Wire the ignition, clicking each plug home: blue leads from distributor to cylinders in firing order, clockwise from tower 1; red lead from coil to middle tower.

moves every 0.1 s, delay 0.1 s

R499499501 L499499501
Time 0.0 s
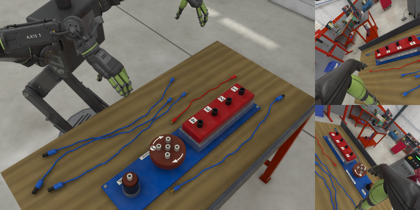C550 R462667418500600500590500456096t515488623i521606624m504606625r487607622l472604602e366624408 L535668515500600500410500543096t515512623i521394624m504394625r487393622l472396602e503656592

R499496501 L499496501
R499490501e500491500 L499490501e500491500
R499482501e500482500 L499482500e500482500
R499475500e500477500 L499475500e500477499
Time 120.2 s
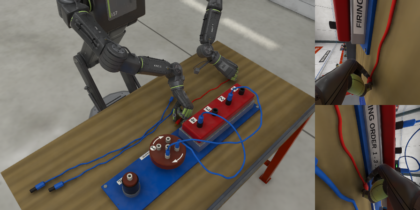C550 R523748441465577446584500445009t515530624i515564625m506543574r490540566l479539560e457672457 L598749512560571538446500584004t514466624i516440625m507455563r490457556l478458551e567665574

Rt500504500
R498499500i500496500
Rt500504500i501495500
Rt500499500i500497500
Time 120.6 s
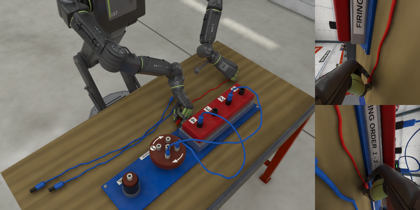C550 R523748441465577446584500445005t515533624i515561626m506543574r490540566l479539560e457672457 L598749512560571538446500584004t515466624i516440625m507455563r490457556l478458551e567665574

Rt501507498i501493498m500500499r500500499l500501499 L499498500t502490498i502510497
R498498500t502518493i503483493m500500497r500500497l500500498 L499494500t502487497i502513496
R498496500500501499500t503522492i504480492l501500497 L498489499499499500500t502487496i502513495
R497491500502503496500t501513496i502489496m500500497r500500497l501500497 L496480498496497501500t501486495i502514495
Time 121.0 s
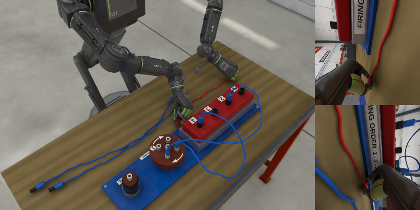C550 R523748441465577446583500445002t515534624i516559625m507544572r491540564l479539558e456672457 L598747512560571538446501584003t515465624i516440625m507455563r490457556l478458551e567664575

R496488500503504493500m500500497r500500497 L494471496493495503500
R492485499505506489500m500500497l500500497 L491461492489493505500
R489484499506508486500m500500497r500500497 L487455488486492505500e503482509
R484482499507509485500 L484451485485491506500e502481505
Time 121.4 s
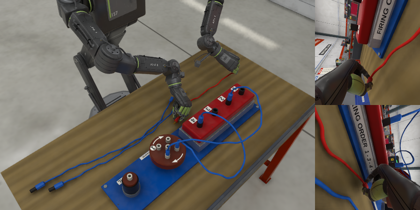C550 R521742441473585455577491437003t515534624i516559625m507544569r491540561l479539555e450670452 L594732509552580531438510578003t515465624i516441625m507455563r490457556l478458551e569658579

R481482500507509485500t502513496m500500497r499500497l500501498 L480451481485490506500e501483500
R479483500507509484500 L477454478484490506500t502486496e500487493
R480486500508509484500t503516494i502485494m500500497r500501498l500501498 L474459475484490506500t503485495i503515495
R481488500508509484500t502513496i501488496m500500497 L472468473485490506500t502486496i502513496
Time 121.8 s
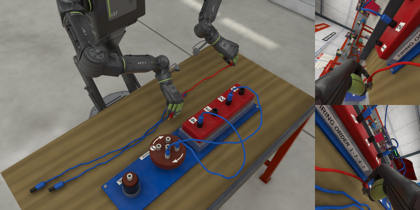C550 R513736441489594467565481426002t515534624i516559625m507544566r490540558l479540553e437668444 L584713499540590517426521564003t515465624i516441625m507455563r490457556l478458551e568652578

R483490500507509485500i502489496r500501499l500501499 L470480473485490507500
R485491500507508486500m500501498r499501499l500501499e476501493 L474496476485491506500i502514495
R487492500506507487500 L479508481486492505500e495511481
R489494500505506490500r500501499l500501499 L485515488489493504500
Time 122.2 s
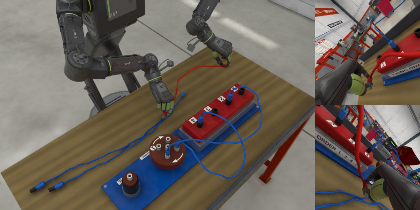C550 R508732441507597476551476417003t515534624i516560625m507545563r490541557l478541551e425669441 L573710488530595501416526548003t515465624i516440625m507455563r490457556l478458551e567655569

R492496501503504493500 L491515493492495503500
R495497501 L496512497496498502500
R497497501500501499500t502512496r500502499 L498507499
hold
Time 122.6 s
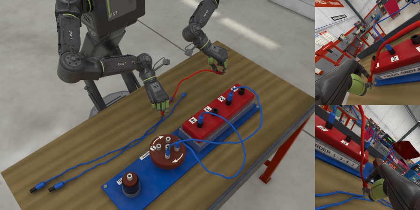C550 R505731441513597479546475415003t515534624i516560625m507545563r490542556l478542551e421670440 L571716485527596495413527542003t515465624i516440625m507455563r490457556l478458551e566659567

L499500501
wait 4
L500499501
hold
R500499501
hold
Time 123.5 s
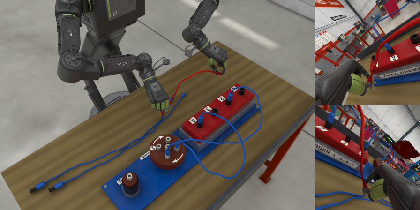C550 R506731441513597479546475414003t515534624i516560625m507545563r490543555l478542551e421670440 L571716485527596495414527542003t515465624i516440625m507455563r490457556l478458551e566659567

hold
hold
L499499501t503486495 B500494500
B500483500
B499471500
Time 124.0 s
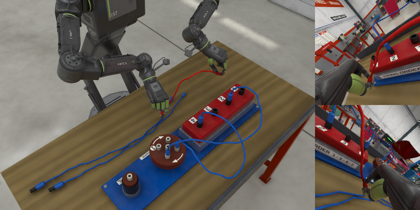C550 R504731440512597478546475415003t515534624i516560625m507545563r490543555l478542551e419670438 L570717484527596495413527542003t515465624i516440625m507455563r490457556l478458551e564659565

B499461500
B499452500
B499445500
L500499501 B498441500
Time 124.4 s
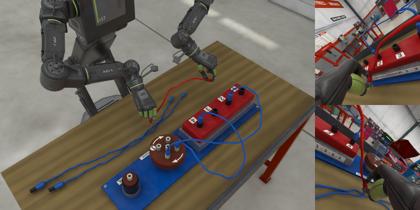C550 R488731426513597479546475414003t515534624i516560625m507545563r490543555l478542551e403670426 L553716470527596495414527542003t516465624i516440625m507455563r490457556l478458551e548659552

B498440500
B499442500
B499446499
B499452499
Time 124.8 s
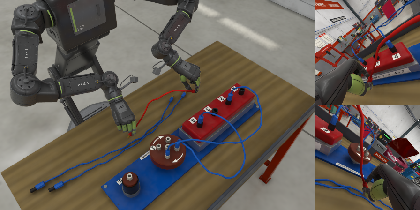C550 R468731410513597479545475414003t515534624i516560625m507545563r490543555l478542551e384670409 L533716454528596495414527543003t516465624i516440625m507455563r490457556l478458551e529659536

B499460500
B499469500
B499481500
B500492500
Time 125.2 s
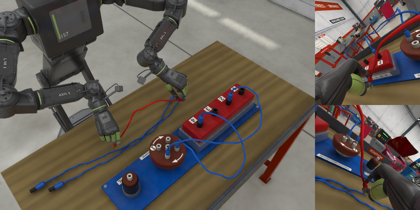C550 R457731400513597479545475414003t515534624i516560625m507545563r490543555l478542551e374670400 L522716444528596496414527543003t516465624i516440625m507455563r490457556l478458551e518659527

hold
hold
Rt503512496
hold
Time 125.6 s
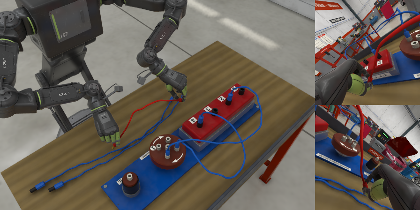C550 R458731401512597479546475414003t516534624i516560625m507545563r490543555l478542551e374670400 L524717445527596495413527542003t516465624i516440625m507455563r490457556l478458551e518659527

hold
hold
hold
hold
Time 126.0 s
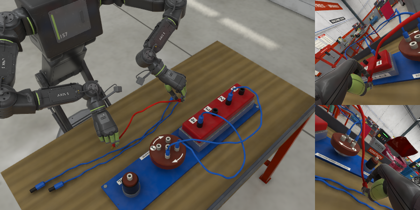C550 R457731400513597479545475414003t517534624i516560625m507545563r490543555l478542551e373670400 L523716445528596495414527543003t516465624i516440625m507455563r490457556l478458551e518659527

R500497501 L500495501
R499494500500501499500 L499491501499499500500
R500489497501502497500t500512496 L499483500497498501500
R501486494502503495500 L498476497494497502500
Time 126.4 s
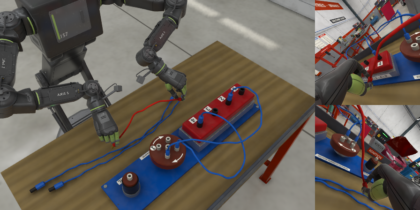C550 R458729400514597479544475414003t517534624i516560625m507545563r490543555l478542551e373669400 L523713445527596494413527541003t516465624i516440625m507455563r490457556l478458551e518658527

R503483489504504492500 L497469492491495504500
R505482484505505489500 L496465486488493505500e498491493
R506481477506507487500 L493463475486491505500e495488482
R508480473506508485500 L490465465485490506500
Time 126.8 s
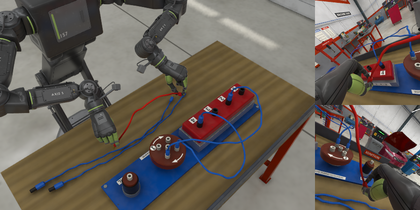C550 R461721393527595484533475409003t517534624i516560625m507545563r490543555l478542551e367667399 L521698437522595480408527527003t516465624i516440625m507455563r490457556l478458551e518654525

R509479469507509484500e490499499 L488472458485490506500
R511478467507509484500e493496499 L487480453484491506500t502485495i502516494
R511480467507509484500e496499500 L487492450484491506500t502482494i503519493
R510482470507509484500e496501500 L487502450484490506500t502479492i503521491
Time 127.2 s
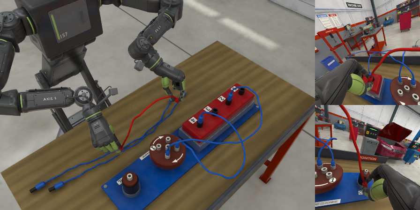C550 R466713379548587489515480403003t517534624i516560625m507545563r490543555l478542551e364667399 L516690416517591461403521508003t516465624i516440625m507455563r490457556l478458551e511654509

R510484472507509483500 L487510455483490506500t503476490i504524489
R509487474506509484500 L488520461483490506500t503474488i504526487
R508491476506509484500 L491525469484490506500t504471487i506529486
R508495479506508485500 L493529477484491506500
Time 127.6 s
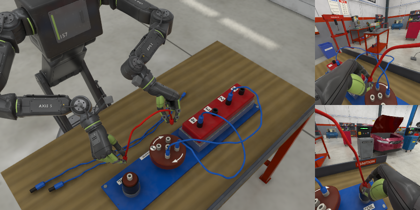C550 R470707368564576490500487401003t517534624i516560625m507545563r490543555l478542551e363668399 L511696399516582445401513491002t515465624i517441625m507455563r490457556l478458551e503660498

R507500483505507487500 L496530486485492505500
R505505488505506489500 L497527493488493504500e489520495
R503508494503504492500t499512496i501488495 L498522498491495503500t503474489i505526488e493514498
R501507498502503495500 L499516500494497502500t502482494i503518493m500500499
